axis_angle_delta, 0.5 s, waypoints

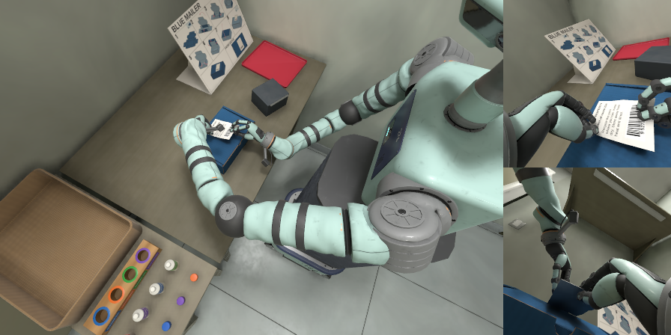R 523 5 862, 91 25 -32, 37 -18 91, 0, tips 12 34 104, 18 41 105, 4 45 105. L 598 44 857, -23 -29 -93, -79 61 0, 3, tips 13 -32 104, 18 -47 105, 3 -47 105. Base. Camera 272 418 1574, 16 -40 -91, -89 -46 5

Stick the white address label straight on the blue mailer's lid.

right position: -0.5 0.0 -1.2; rotation: -0.10 0.99 0.00 2.6; thumb: 0.0 1.0 -0.3; index: -0.1 -0.8 -0.3; middle: 0.0 -0.2 -0.1
left position: 0.0 0.0 0.0; rotation: 0.42 -0.86 -0.29 0.3; gripper: 0.3; thumb: 0.0 0.0 0.0; index: 0.0 0.0 0.0; middle: 0.0 0.0 0.0
base: 0.0 0.0 0.0
